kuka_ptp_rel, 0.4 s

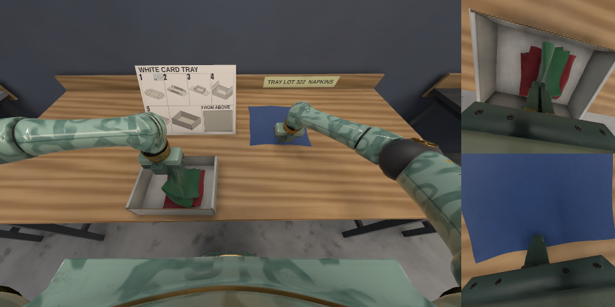R joints 69 31 -81 65 82 -74 59, 613 -239 15, 26 1 -96, -1 -100 -1, 0. L joints 85 50 -98 122 104 -95 103, 383 198 106, -1 0 -100, 0 -100 0, 3. Torso joints 344. Base. Head 0 54. Camera 137 0 570, 58 0 -81, 0 -100 0

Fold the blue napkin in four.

R: GRIP(1.0)
L: PTP_REL {A1 -2.28, A2 1.61, A3 -0.15, A4 -0.74, A5 -2.79, A6 1.72, A7 -2.59}
L: GRIP(3.7)
